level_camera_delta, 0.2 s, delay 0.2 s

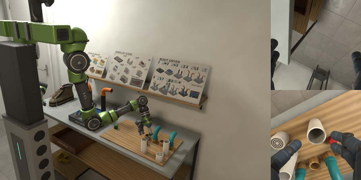R 92 756 1149, -3 100 3, -58 -4 81, 52, tips 0 -35 146, 12 34 147, -12 34 146. L -808 772 1515, -21 90 38, -35 29 -89, 126, tips 0 75 145, 12 -74 147, -12 -74 147. Base. Camera 1700, 1 35 94, 100 -4 0

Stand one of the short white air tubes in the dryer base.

R498515501500516500501t500500499i500500500m500500500 L500500500 B500500500
